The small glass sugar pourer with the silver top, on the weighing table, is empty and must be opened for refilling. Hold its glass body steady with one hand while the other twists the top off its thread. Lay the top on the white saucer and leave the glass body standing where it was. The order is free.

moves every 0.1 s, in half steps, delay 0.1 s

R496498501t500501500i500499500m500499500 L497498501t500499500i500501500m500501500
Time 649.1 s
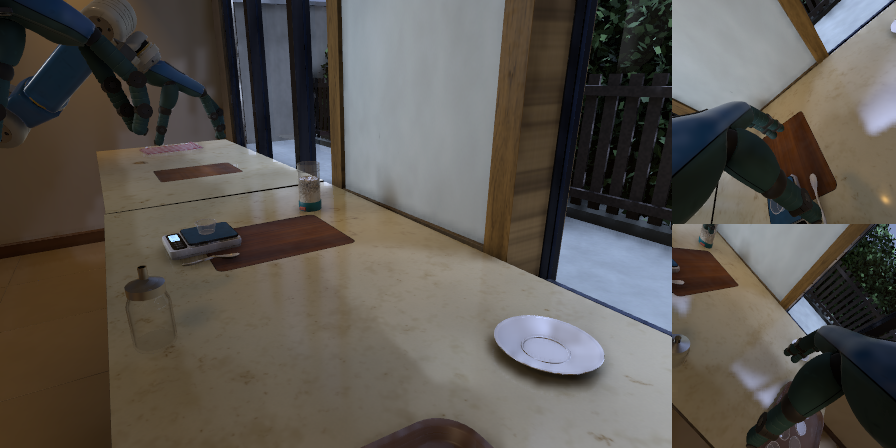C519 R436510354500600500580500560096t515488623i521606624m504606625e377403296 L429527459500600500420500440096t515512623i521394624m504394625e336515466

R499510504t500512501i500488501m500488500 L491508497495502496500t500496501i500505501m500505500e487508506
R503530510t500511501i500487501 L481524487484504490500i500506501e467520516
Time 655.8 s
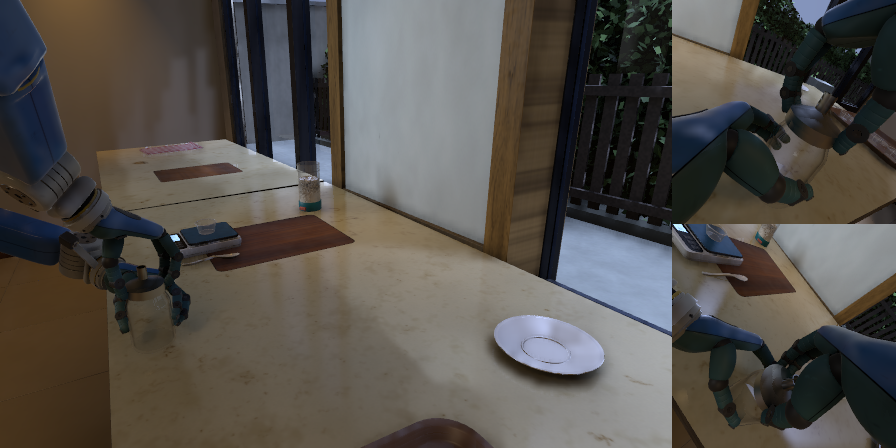C519 R421576405501600500563499577050t510510624i522574625m505575626e430476328 L421592404537541417409500459059t516493625i521420625m504418625e305542437

R498498493497384501500
R499498496497384501500t506545488
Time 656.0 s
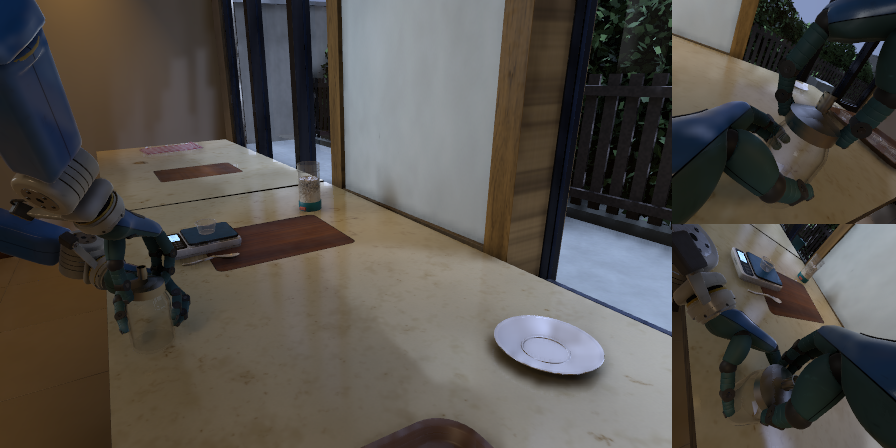C519 R421576405501600501530499595050t510509624i522574625m505575626e431469325 L421592404537541417409500459059t517493625i521420625m504418625e305542437

R502498494497384501500
R502498494497384501500 Lt500455488
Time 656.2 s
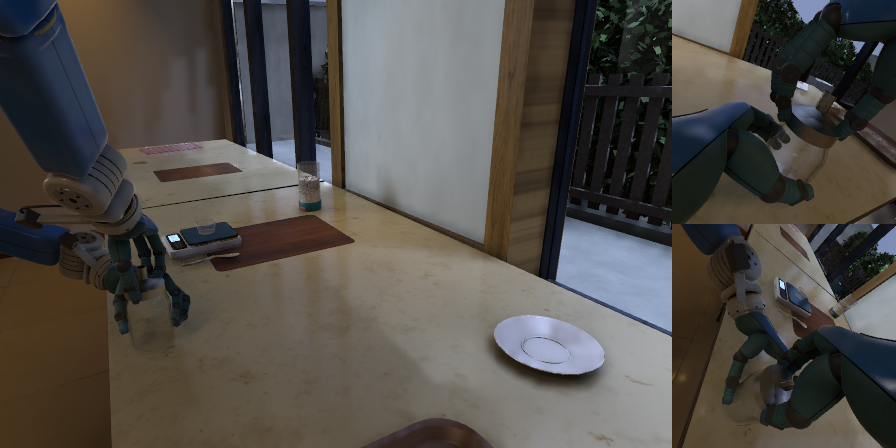C519 R420576404500600501492499600050t511509624i522574625m505575626e431465328 L421592404537541416409500459059t517493625i521420625m504418625e305542437

R502498494496384499500e509484579
R504498495496384499500
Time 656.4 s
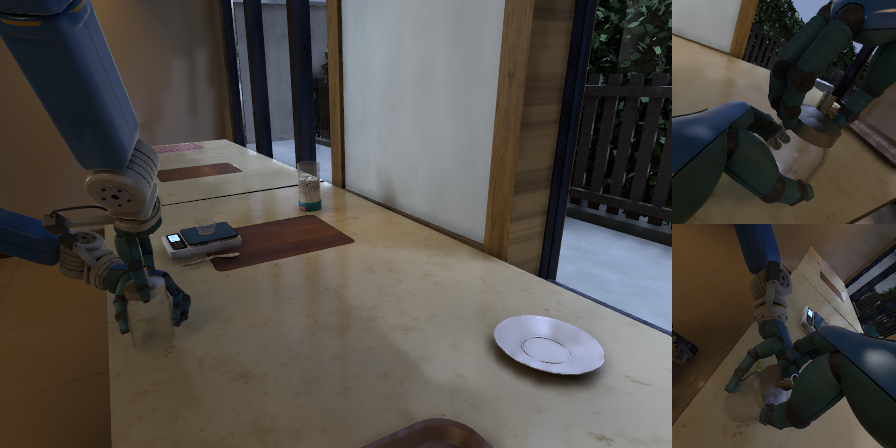C519 R420576404500600502455498589050t512509624i521574625m505575626e432461334 L422592404537541416409500459059t516493625i521420625m504418625e306542437

R506498496497384497500t506545488m500481493
R507498498497384497500
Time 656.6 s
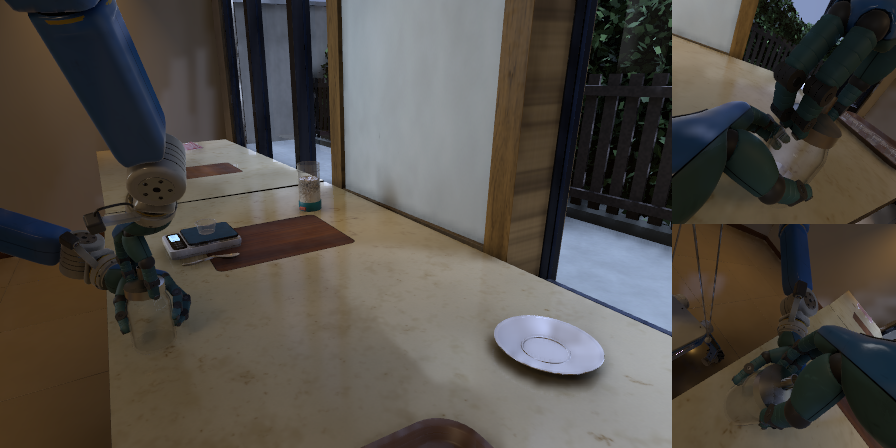C519 R420576403499600502425498566050t512509624i521574625m504575626e433461340 L422592404537541416409500459059t515492624i521419625m504418625e306542437

R506500500497384497500
R506500500497384497500
